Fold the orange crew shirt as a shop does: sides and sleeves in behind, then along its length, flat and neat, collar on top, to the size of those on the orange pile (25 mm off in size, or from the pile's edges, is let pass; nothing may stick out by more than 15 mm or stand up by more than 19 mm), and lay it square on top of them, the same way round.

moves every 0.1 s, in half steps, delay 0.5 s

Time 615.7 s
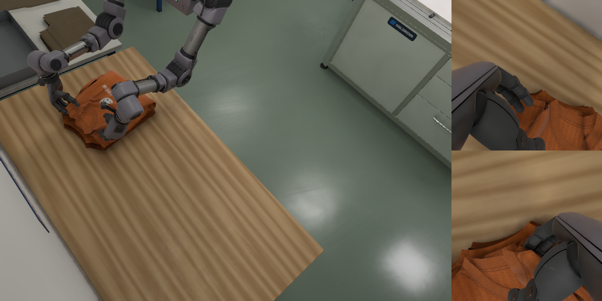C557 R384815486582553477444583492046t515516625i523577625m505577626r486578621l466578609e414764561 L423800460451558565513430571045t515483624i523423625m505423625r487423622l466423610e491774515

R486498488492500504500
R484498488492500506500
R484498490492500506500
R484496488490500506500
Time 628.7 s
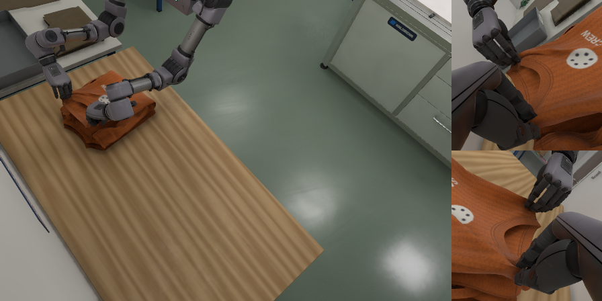C557 R378804496504598482569484429000t515538626i521552626m505550627r489547622l472548610e413772574 L418805467482598501582516446001t515467625i521451625m505451626r489452622l472451609e487773517

R510484514482508506500 L512484514490492514500
R510482516480510506500 L512482516488492516500
R512484518482510506500 L514484516488490518500
R512484516482508506500 L512484514490490518500
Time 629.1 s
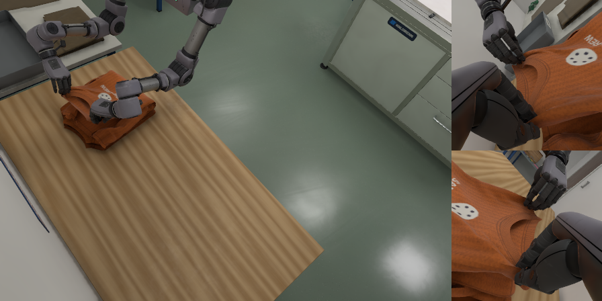C557 R378800499503596472568478430000t515539626i521552626m505550627r489547622l472548610e413776582 L420800468472596497582523448001t515467625i521451625m505451626r489452622l472451609e494777519

R512484514482508506500 L510484512490492516500
R508486510486508506500 L508486510492492512500
R506488508488506506500 L508490510494494510500
R504494504 L504494506496496506500
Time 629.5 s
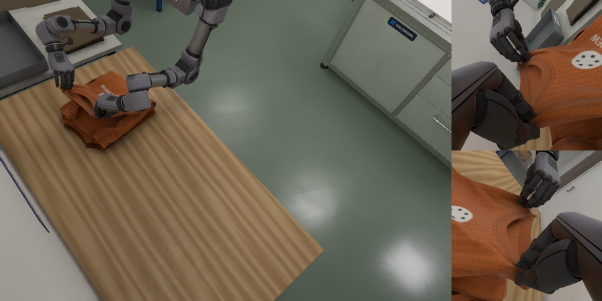C557 R380796502496591459564471429000t515539625i521552626m505550627r489547622l472548610e420780590 L423796471461591487583528451001t515467625i521451625m505451626r489452622l472451609e501781527

hold
hold
hold
hold
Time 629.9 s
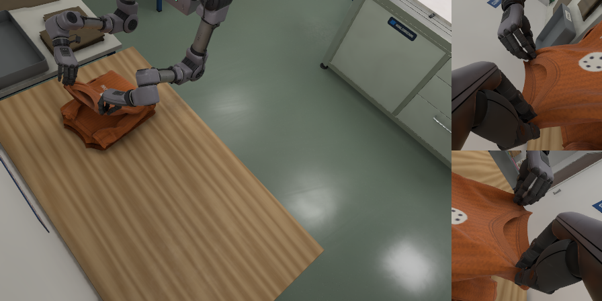C557 R382793504489586450562466429000t515539625i521552626m505550627r489547622l472548610e425782597 L424793473453586479582534454001t515466625i521451625m505451626r489452622l472451609e506783534

hold
hold
B499500500
B491500500
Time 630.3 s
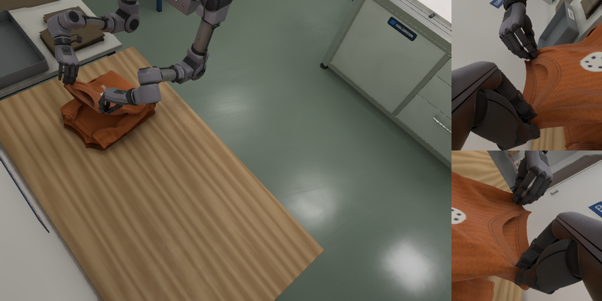C557 R382793504488585449562466429000t515539625i521552626m505550627r489547622l472548610e426782597 L425793473453585478582534455001t515466625i521451625m505451626r489452622l472451609e506783535

R500500502 B477500500
B462500500
B451500500
B447500500
B451500500
B460500500
B474500500
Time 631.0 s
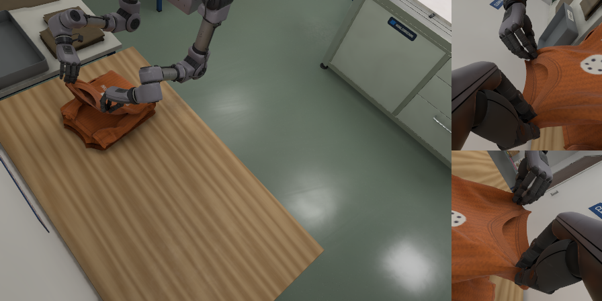C557 R386792509488585449562466429000t515539625i521552626m505550627r489547622l472548610e431782604 L428793477453585478582534455001t515466625i521451625m505451626r489452622l472451609e512783542

hold
hold
hold
hold
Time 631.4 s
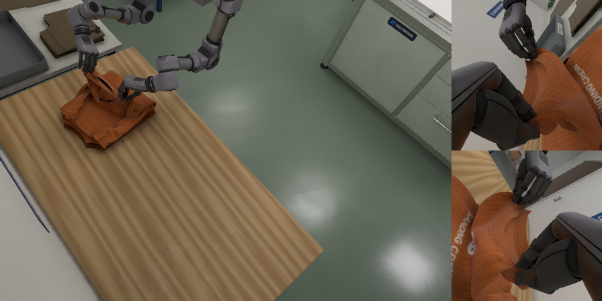C557 R400793527489585449562466429000t515539625i521552626m505550627r489547622l472548610e444783620 L443793495453585478582534455001t515466625i521451625m505451626r489452622l472451609e525783558

hold
hold
hold
hold
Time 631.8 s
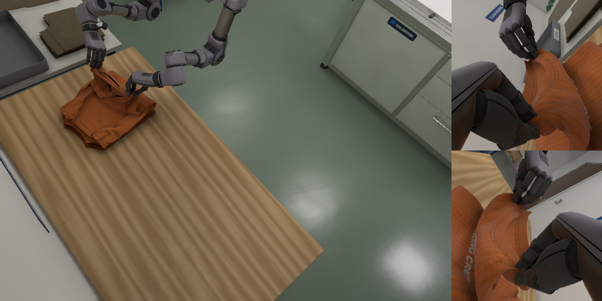C557 R402793529488585449562466429000t515539625i521552626m505550627r489547622l472548610e446782622 L445793498453585478582534455001t515466625i521451625m505451626r489452622l472451609e526783560

hold
B495500500
B482500500
B467500500
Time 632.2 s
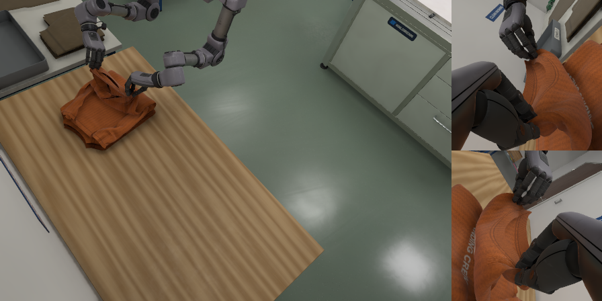C557 R403793529489585449562466429000t515539625i521552626m505550627r489547622l472548610e446782622 L445793498453585478582534455001t515466625i521451625m505451626r489452622l472451609e526783560

B455500500
B450500500
B454500500
B465500500
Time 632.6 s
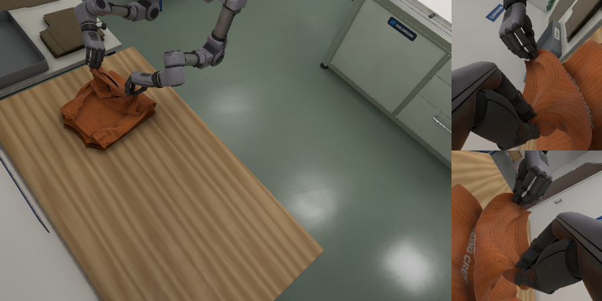C557 R403792530488585449562466429000t515539625i521552626m505550627r489547622l472548610e448782625 L445793499453585478582534455001t515466625i521451625m505451626r489452622l472451609e528783562

B481500500
hold
hold
hold
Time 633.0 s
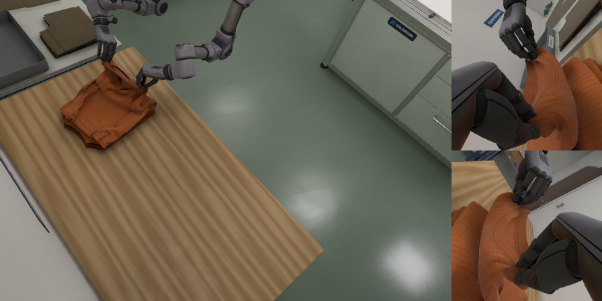C557 R416793546489585449562466429000t515539625i521552626m505550627r489547622l472548610e461782640 L458793515453586478582534455001t515466625i521451625m505451626r489452622l472451609e541783578

hold
hold
hold
hold
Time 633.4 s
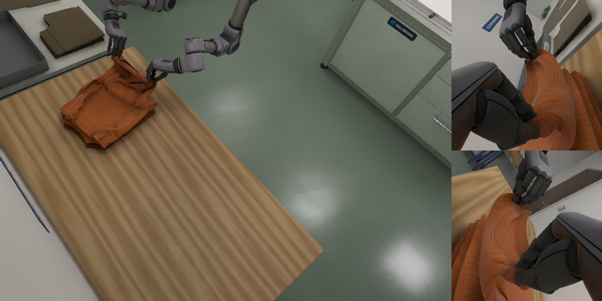C557 R420793551488585449562466429000t515539625i521552626m505550627r489547622l472548610e464782644 L463793520453585478582534455001t515466625i521451625m505451626r489452622l472451609e544783582

hold
hold
R500502500 L500502500
R498510498506496498500 L498510498504504496500
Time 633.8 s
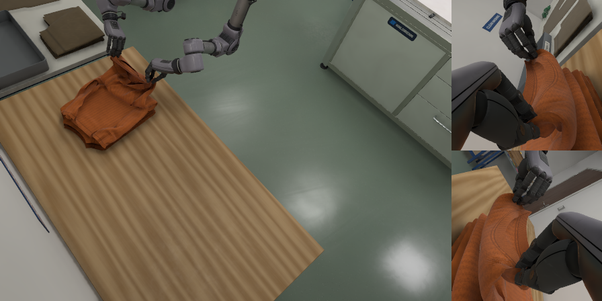C557 R420793551489585449562466429000t515539625i521552626m505550627r489547622l472548610e464782644 L462793520453585478582534455001t515466625i521451625m505451626r489452622l472451609e544783582

R498518498512494496500 L498518498508506490500
R496520494512494494500 L496520494508506488500
R496522496514492494500 L496522496508508488500
R496522498514492494500 L498522498508508488500
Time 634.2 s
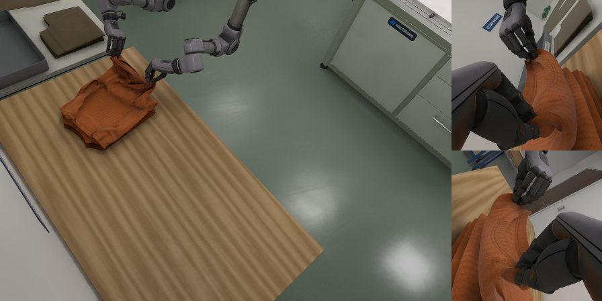C557 R420793551488585449562466429000t515539625i521552626m505550627r489547622l472548610e464782644 L463793520453585478582534455001t515466625i521451625m505451626r489452622l472451609e544783582

R496520496514494494500 L498520496508506488500
R496516496512494496500 L496516494508506488500
R496512492510494498500 L494514494506506490500
R494514490512496498500 L492514490506504488500
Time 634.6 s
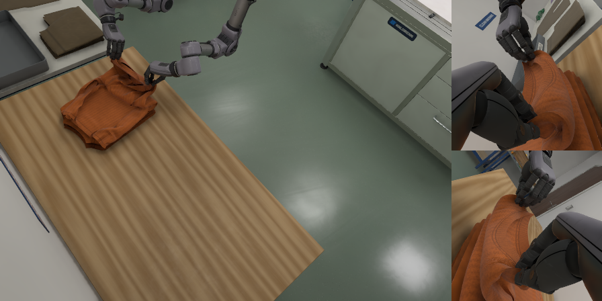C557 R420797551493589455564469429000t515539625i521552626m505550627r489547622l472548610e461782641 L462797520458589484583531453001t515466625i521451625m505451626r489452622l472451609e542782579

R492518490514496496500 L492516490506504486500
R492518488516494496500 L490518488506506486500
R490516488516494496500 L490518490506506488500
R492514488512494498500 L492514490506504488500
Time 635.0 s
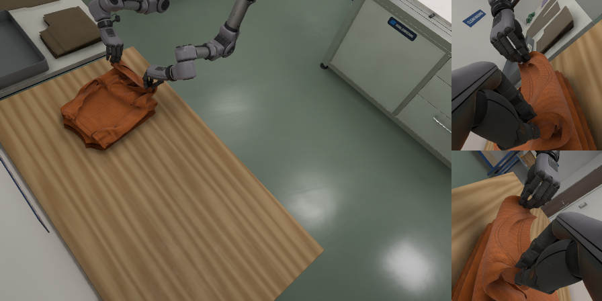C557 R419801550499594465567474430000t515539625i521552626m505550627r489547622l472548610e457780636 L461802519466594492583526450001t515466625i521451625m505451626r489452622l472451609e538780573

R496512492510496498500 L494510494504504490500
R498506496 L496506496502502494500
R498502500502500500500
hold
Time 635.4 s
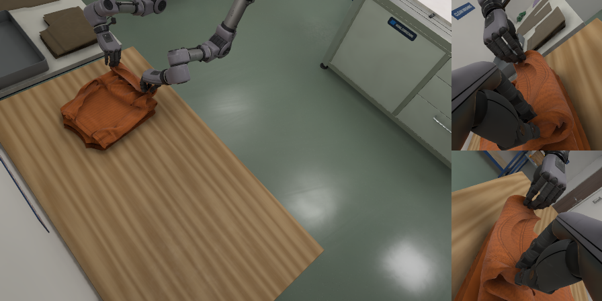C557 R417806548503597476569480430000t515539625i521552626m505550627r489547622l472548610e453777629 L460806517475597498583520448001t515467625i521451625m505451626r489452622l472451609e532778568

hold
hold
hold
hold
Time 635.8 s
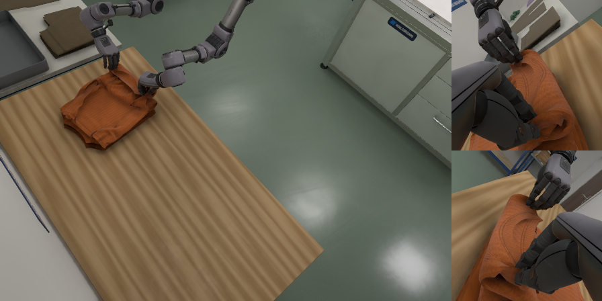C557 R417807547505598481570483430000t515539625i521552626m505550627r489547622l472548610e451775626 L459807516480598501583517447001t515467625i521451625m505451626r489452622l472451609e529776566

hold
R496500496 L496502494502500500500
R490502490502498498500 L494502488
R486502486 L492502482502500498500
R484502486502500498500 L490502482
R488504488502500498500 L490502484502502498500
R490502488502500498500 L492502486
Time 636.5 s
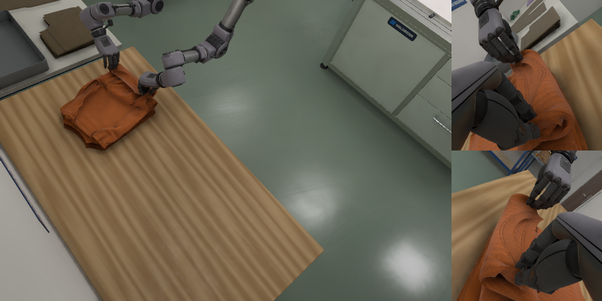C557 R417807547505598481570483430000t515539625i521552626m505550627r489547622l472548610e451775626 L459807516480598501583517447001t515467625i521451625m505451626r489452622l472451609e529776565

R494500494 L496502490502500500500
R496500498 L498502498
L500500502
hold
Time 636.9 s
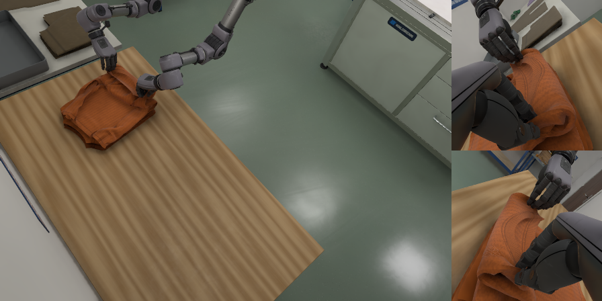C557 R414808544507598482570483431000t515539625i521552626m505550627r489547622l472548610e447772623 L457808512481598503583517447001t515467625i521451625m505451626r489452622l472451609e527774561

R500498500
hold
hold
Rt503529487i499485493m500491494r500502500l500502500 Lt504470488i499514494m500508496r500499500l500499501
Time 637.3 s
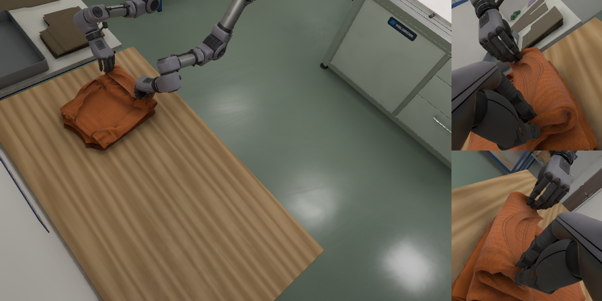C557 R413808543507598483570483430000t515539625i521553626m505550627r489547622l472548610e446771622 L456809511482598504583517447001t515467625i521451625m505451626r489452622l472451609e527773560

Rt502513494i500498498m500502498r499509501l499506501 Lt502484494i500498500m500498498r499492501l499493501
Rt500494498i501512500m500513499r499516501l497515500 Lt501501498i501487500m500487500r499487501l497485501
Rt500487499i501513499m500515499r498520501l497516500 Lt500507499i502482500m500484499r499484501l497484500
Rt500483500i501513499m500515499r499512500l498511500 Lt500511500i501488498m500485499r499490499l498490500
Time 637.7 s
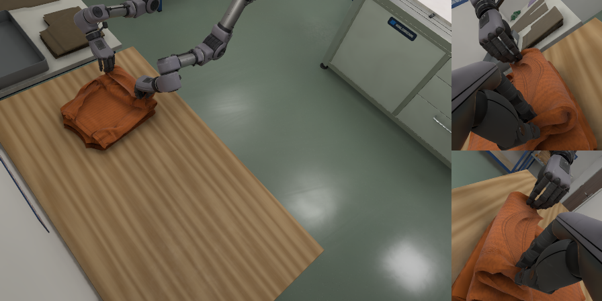C557 R413808543507598483570483430000t515539625i521553626m505550627r489547622l472548610e446771622 L456808511482598504583517447001t515467625i521451625m505451626r489452622l472451609e527773560

Rt500489501i501507500m500508500l499506499 Li501489499m500492499r499493499l499494499
Rt500497501i500502500m500503500r500501499l499504499 Lt500503500i500496500m500497500l499496499
hold
Rt500501500m500499500 Lr500499500
hold
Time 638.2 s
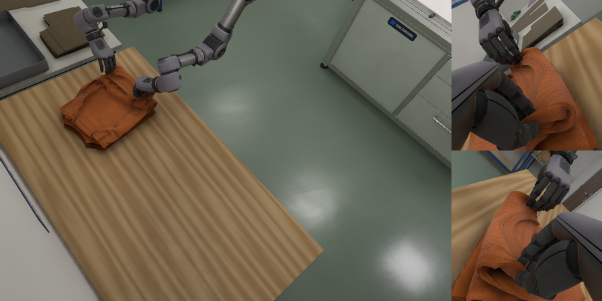C557 R413808543507598483570483430010t515536623i522561626m505560626r488562622l469561610e446771622 L456808511482598504583517447010t515466623i521442626m505440626r488440623l469438610e527773560

hold
hold
hold
hold
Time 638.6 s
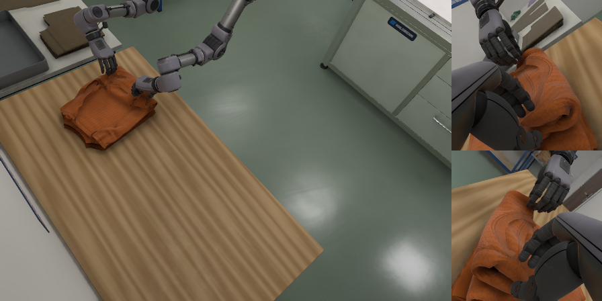C557 R413808543507598483570483431027t515526625i522568625m505568626r487567622l468568609e446771622 L456808511482598504583517447027t515474624i522432625m505432625r487433622l467432609e527773560

R498488500t500497500i500503500m500504500r500503500l499503500 L500486498t500505500i500496500m500496500r500495500l499496500
R498474500t500493500i501507500m500507500r499507500l499507500 L500474498t500507500i501494500m500493500r499493500l499494500
R496468498 L500470496m500494500
R496470500 L500470496
R494474500502500498500i500501500 L500472492500500498500
R490474498 L502474490502500498500
R486472498502498498500 L502472486504500498500
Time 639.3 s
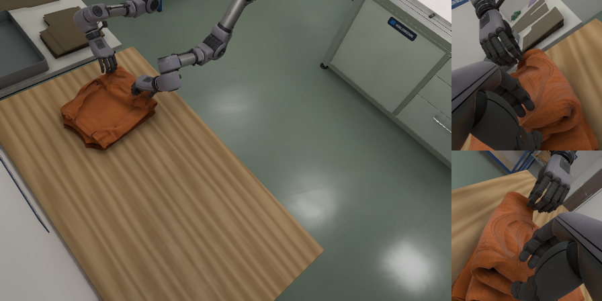C557 R412805543507598483570483430032t515523624i523570625m505571626r487571622l467571609e446771622 L456805511482598504583517447034t515478624i523429625m505429625r487429622l467428609e527773559

R484470498502498498500 L502470486
R486472498504500498500 L502472486502502498500
R490476500 L502476490502502498500
R494486500502500498500 L500486492
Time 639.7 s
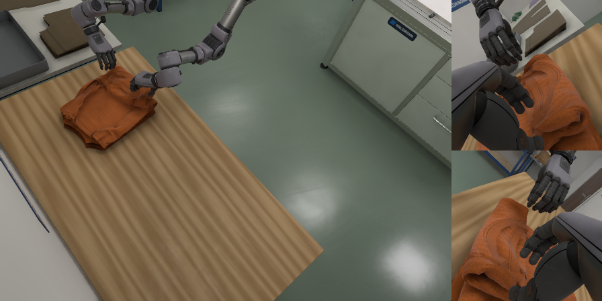C557 R411799543508598484570483430040t515519624i523574625m505574626r487575622l466575609e444770621 L456799509482598504583517447040t515481624i523426625m505426625r487426622l466425609e526771557

hold
hold
hold
B501500500
